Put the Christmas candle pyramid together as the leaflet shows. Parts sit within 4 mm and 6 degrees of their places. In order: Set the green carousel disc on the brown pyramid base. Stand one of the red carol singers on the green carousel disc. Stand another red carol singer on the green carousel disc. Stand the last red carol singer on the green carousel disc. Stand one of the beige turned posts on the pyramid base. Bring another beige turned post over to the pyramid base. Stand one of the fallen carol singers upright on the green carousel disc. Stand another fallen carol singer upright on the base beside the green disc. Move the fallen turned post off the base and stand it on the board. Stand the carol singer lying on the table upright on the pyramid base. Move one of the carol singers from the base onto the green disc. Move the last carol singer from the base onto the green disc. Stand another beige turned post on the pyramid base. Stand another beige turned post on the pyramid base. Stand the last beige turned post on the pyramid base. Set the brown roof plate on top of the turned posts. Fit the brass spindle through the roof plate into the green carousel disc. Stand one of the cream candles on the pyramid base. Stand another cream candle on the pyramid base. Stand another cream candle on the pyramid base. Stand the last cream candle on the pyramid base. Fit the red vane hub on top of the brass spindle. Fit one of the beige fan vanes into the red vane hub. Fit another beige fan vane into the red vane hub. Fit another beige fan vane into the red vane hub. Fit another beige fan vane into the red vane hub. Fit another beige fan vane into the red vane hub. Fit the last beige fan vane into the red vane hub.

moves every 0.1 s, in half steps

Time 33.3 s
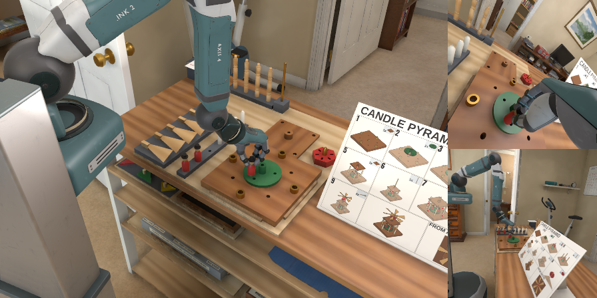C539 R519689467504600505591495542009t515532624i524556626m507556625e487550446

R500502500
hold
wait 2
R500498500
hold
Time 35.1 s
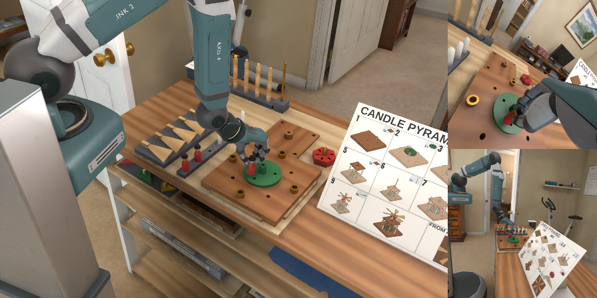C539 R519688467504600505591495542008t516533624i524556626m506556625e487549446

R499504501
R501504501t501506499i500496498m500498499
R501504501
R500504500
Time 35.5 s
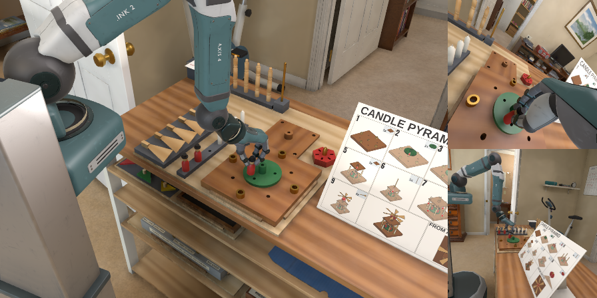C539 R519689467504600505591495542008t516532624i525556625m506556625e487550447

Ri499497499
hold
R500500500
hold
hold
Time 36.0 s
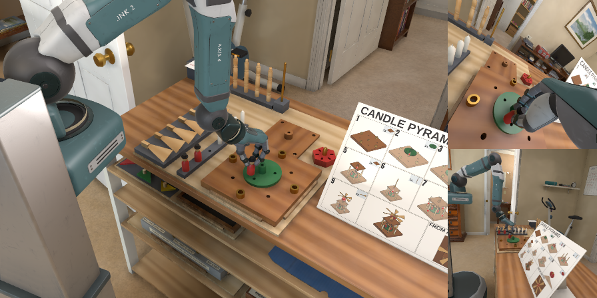C539 R519689467504600505591495542008t516533624i524556626m506556625e487550447

R500498500
R500496500
R500496500
R500496500
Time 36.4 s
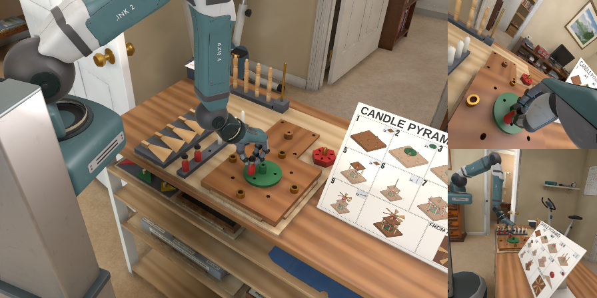C539 R519688467504600505591495542008t516533624i524556626m506556625e487550447

R500496500
R500496500
hold
hold
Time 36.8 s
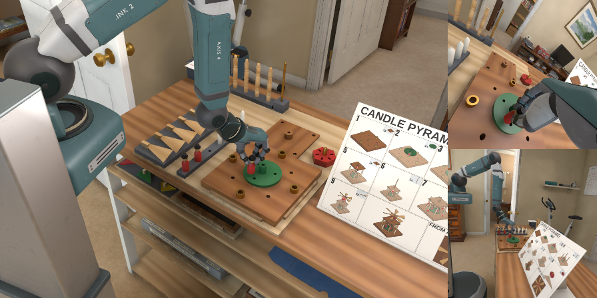C539 R519688467504600505591495542008t516533624i524556626m506556625e487549446

Rt500506499m500498500
hold
hold
hold
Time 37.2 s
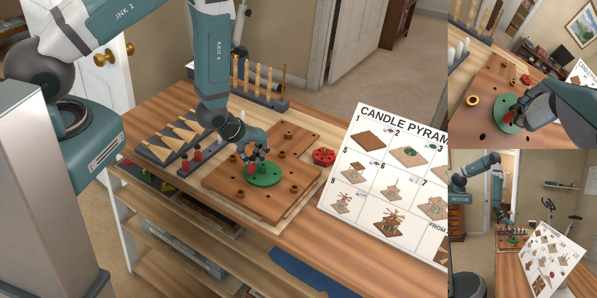C539 R519688467504600505591495542009t516533625i524556626m506556626e487549446

R500502500496494499500
R503502500491490497500
R503502500493492499500
R500504500
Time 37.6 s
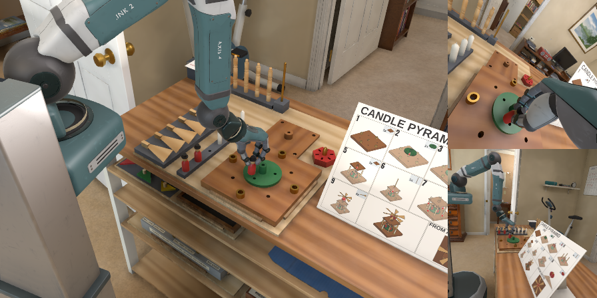C539 R519688467505600501589496546009t516533625i524556626m506556626e487549446

R500506500
R500506500
hold
hold
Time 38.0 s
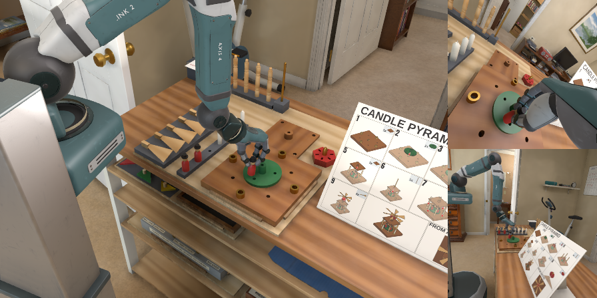C539 R519689467504600501589496546008t516533625i524556626m506556626e487550447

Rt500507498i499495498m500497498
Rm500496498
Rt500508497
hold
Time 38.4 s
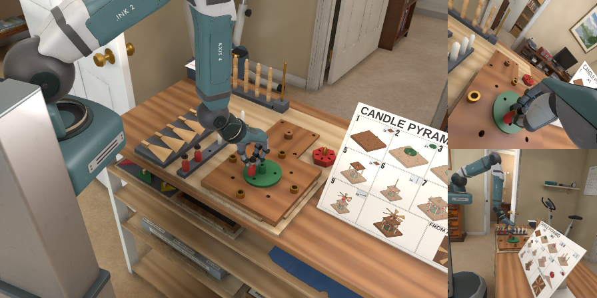C539 R519689467504600501589496546008t515533624i524556625m506556626e487550447

hold
hold
R500498500
R500496500
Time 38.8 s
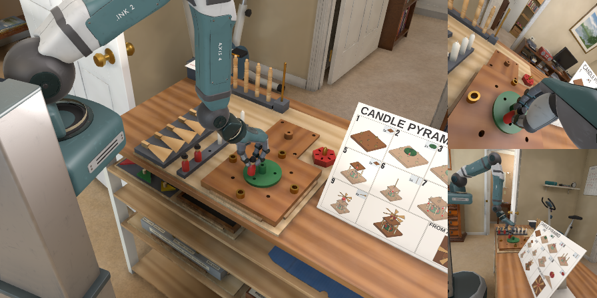C539 R519689467504600501589496546008t515533624i525556625m506556626e487550447

R500494500
hold
R500496500
hold
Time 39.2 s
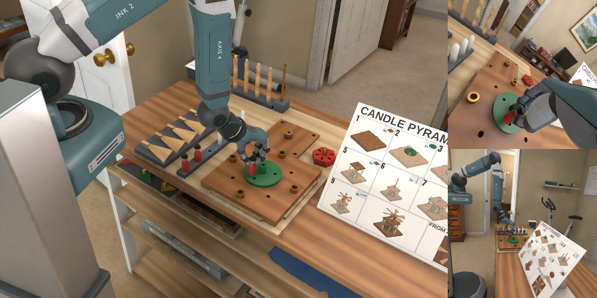C539 R519688467504600501589496546008t515533624i525556625m506556626e487549446

hold
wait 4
R496500502498496496500
R493502502498492493500
R493504502498494493500
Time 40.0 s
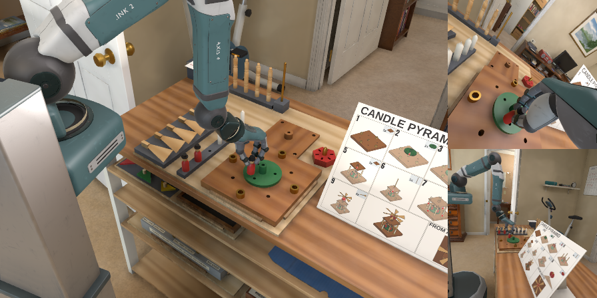C539 R518688467508600500587493549008t515533624i525556625m506556626e487549447

R499504501
R500504500
R500504500
R500504500
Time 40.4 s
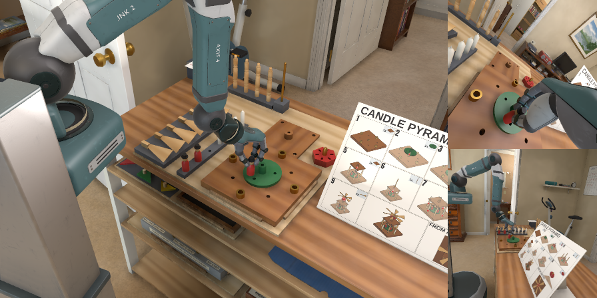C539 R518689467508600500587493550008t515533624i525556625m506556626e487550447

hold
hold
Rt502508498i498496499m500496498
hold
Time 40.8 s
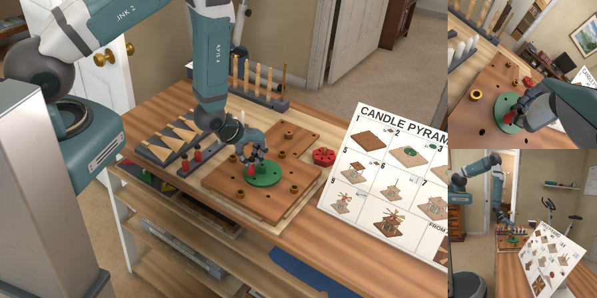C539 R518689467508600500587493550008t516533624i524556625m506556626e487551447

hold
R500498500
hold
R500496500
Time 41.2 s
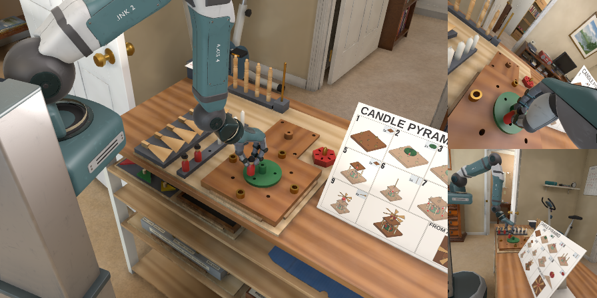C539 R518689467508600500587493550008t516533624i524556626m506556625e487550447

R500494500
hold
hold
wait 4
Rt500508498
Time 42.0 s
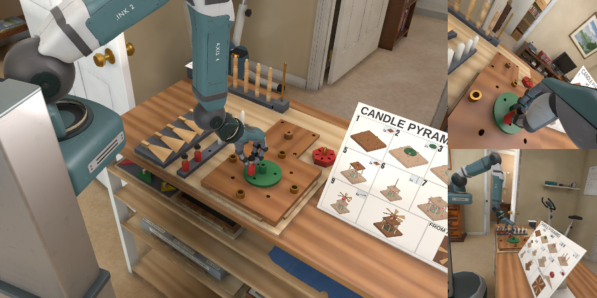C539 R518688467508600500587493550008t516533624i524556626m506556625e487550447

hold
hold
R503500503502504504500
R506500503504508507500
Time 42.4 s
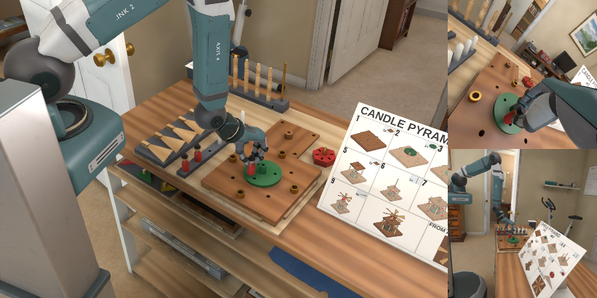C539 R519688467507600501588494548008t516533624i524556626m506556625e487549447

R504502501
R500504500
R499506499
R500506500
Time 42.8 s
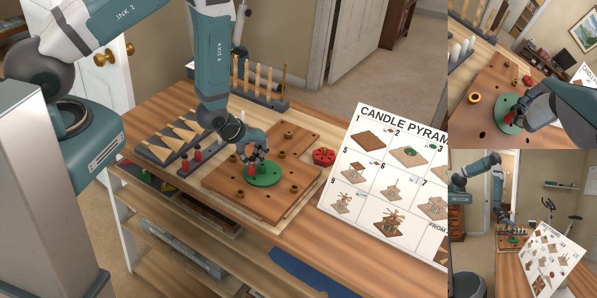C539 R519689467505600502589494546008t516533624i524556626m506556625e487550447

hold
hold
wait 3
R500500500
R500498500
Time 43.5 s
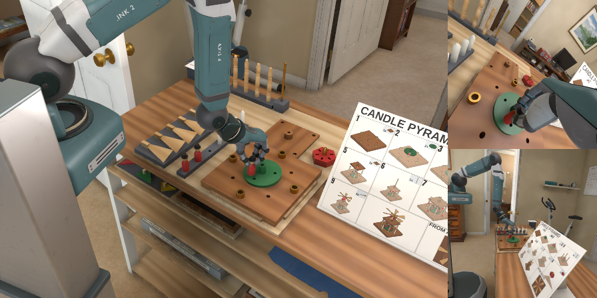C539 R519689467505600502588494546008t516533624i524556626m506556625e487550447

R500496500
R500494500
hold
Rt499508498
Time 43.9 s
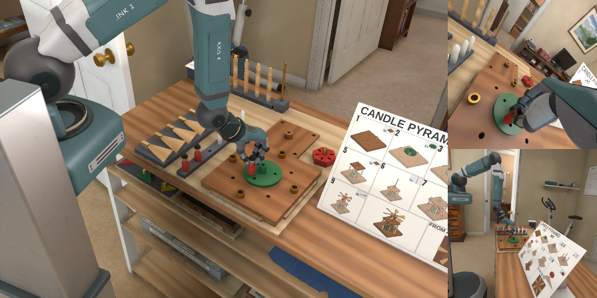C539 R519688467505600502588494546008t516533624i524556626m506556625e487549447

hold
hold
hold
hold
hold
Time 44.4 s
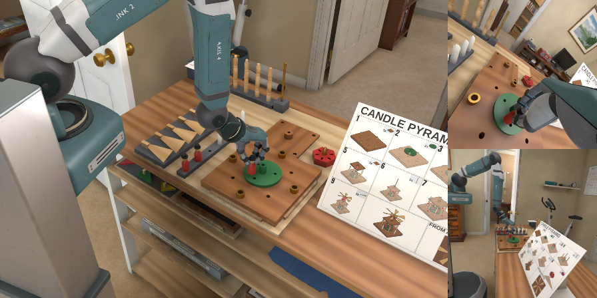C539 R519688467505600502588494546008t515533624i524556626m506556625e487549447

R500500497500502500500
R498500496
R497502497
R499504499
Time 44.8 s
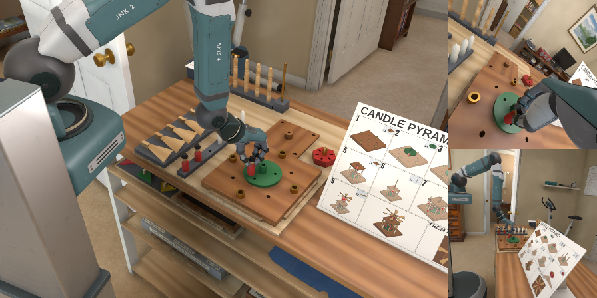C539 R519689467505600502589494546008t515533624i524556626m506556625e487549447

R500504500
R500504500
hold
R500502500
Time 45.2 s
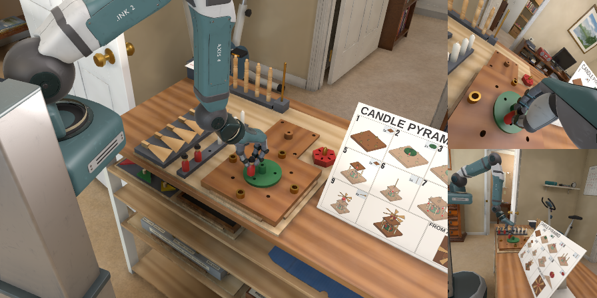C539 R519689467505600502589494546008t515533624i524556626m506556625e487550447

R501502501500500500500
hold
R500502500
hold
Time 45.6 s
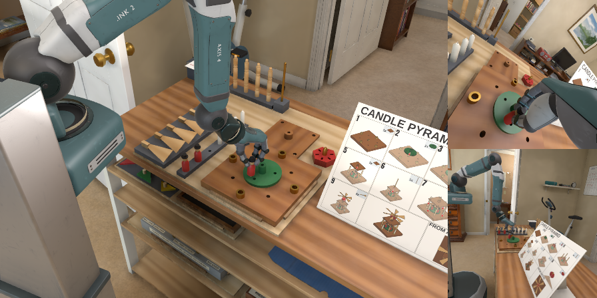C539 R519689467505600502589494546008t515533624i524556625m506556625e487550447

hold
R500500500
R500498500
R500496500
R500494500
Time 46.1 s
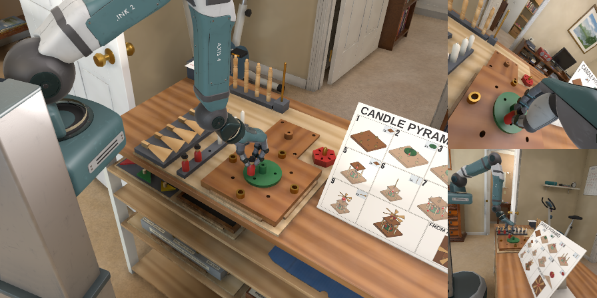C539 R519689467505600502589494546008t515532624i524556626m506556625e487550447

Rt501509498
R500498500
hold
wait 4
R501500501
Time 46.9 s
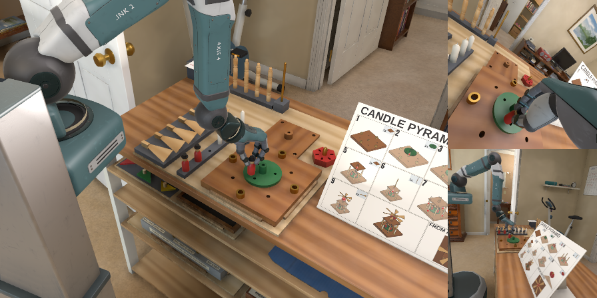C539 R519688467505600502589494546008t515533624i524556626m506556625e487549447

R504500501
R504502501
R500504500
R499506499
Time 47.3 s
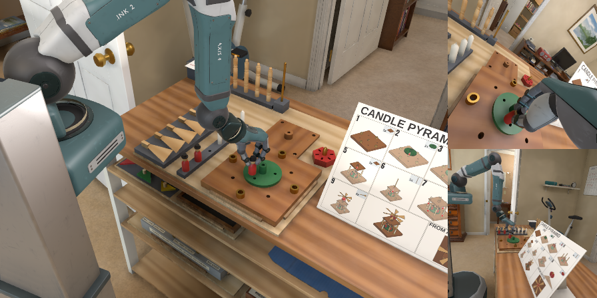C539 R519689467505600502589494546008t515533624i524556626m506556625e487550447

R500504500
hold
R500502500
hold
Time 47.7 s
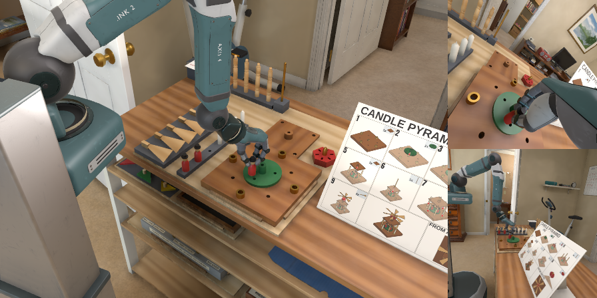C539 R519689467505600502589494546008t515533624i524556626m506556625e487550447

hold
hold
R500500500
R500498500
R500496500
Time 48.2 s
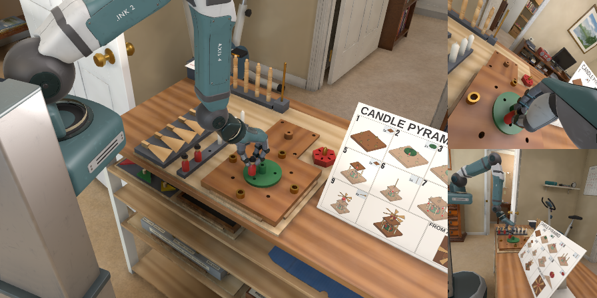C539 R519689467505600502589494546008t515533624i524556626m506556625e487550447

R500494500
hold
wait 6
R496500502t502509498m500497499
R493500502
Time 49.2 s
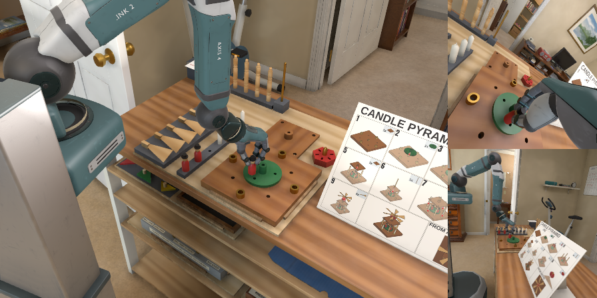C539 R519688467505600502589494546008t515533624i524556626m506556625e487549447

R493498502
hold
R499500501
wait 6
R500502500
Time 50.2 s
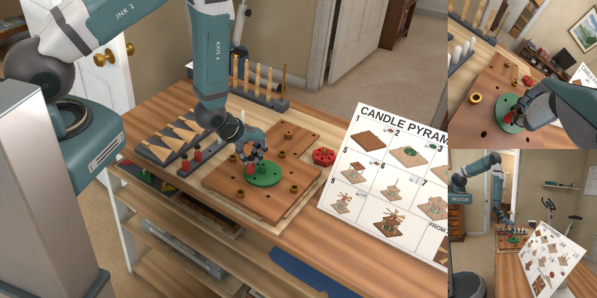C539 R518688467505600502589494546008t516533625i524556626m507556626e487549447

R500504500
R500506500
R500504500
R500502500
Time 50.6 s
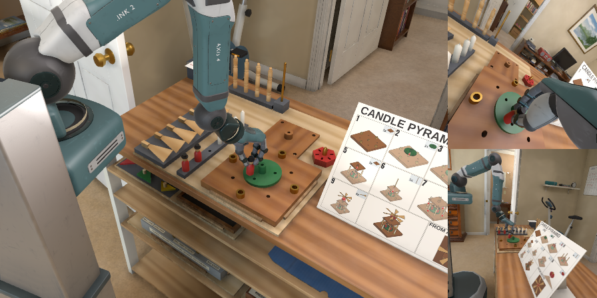C539 R518689467505600502589494546008t516533625i524556626m507556626e487550447

R500502500
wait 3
R500500500
R500498500
R500496500
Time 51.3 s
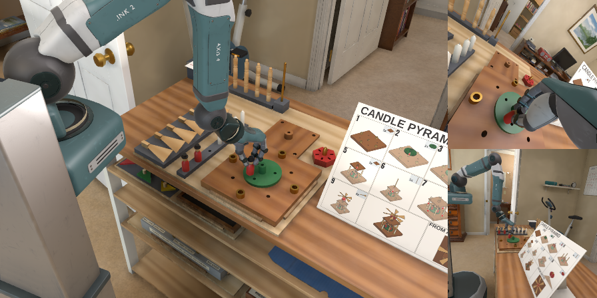C539 R518689467505600502589494546008t516533625i524556626m507556626e487550447

R500494500
hold
Rt500508497i500496499
hold
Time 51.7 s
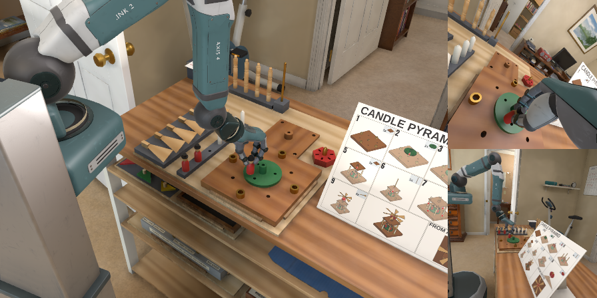C539 R518688467505600502589494546008t516533625i524556626m507556626e487549447

hold
hold
hold
hold
R503498503
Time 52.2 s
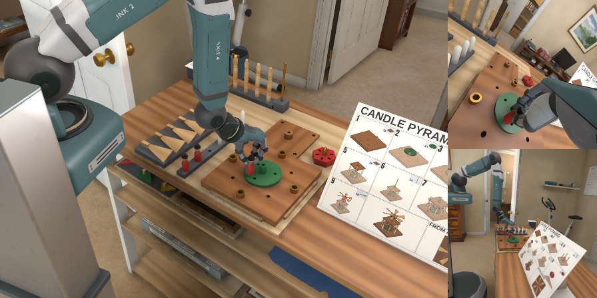C539 R518688467505600502589494546008t516533624i525556626m507556626e487549447

R507498504
hold
R503502503
hold
